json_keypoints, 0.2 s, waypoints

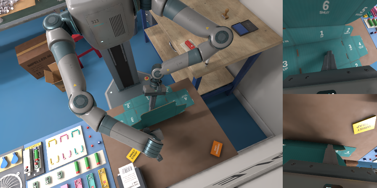R 616 -25 65, -53 2 -85, -5 -100 0, 0. L 496 52 19, 41 -39 -82, -17 -92 35, 0. Base. Camera 890 -40 999, -47 7 -88, 36 92 -12
{"right": {"points": [679.6, -27.5, 167.0, 616.3, -15.1, 65.3, 615.4, -35.1, 65.4]}, "left": {"points": [446.3, 98.3, 117.5, 494.2, 42.3, 22.3, 497.5, 60.7, 15.2]}, "base": [0.0, 0.0, 0.000]}

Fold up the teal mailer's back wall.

{"right": {"points": [647.5, -17.9, 163.2, 588.5, -6.9, 58.8, 588.3, -26.9, 58.8]}, "left": {"points": [447.1, 97.6, 110.4, 494.2, 42.0, 14.5, 497.6, 60.8, 7.4]}}
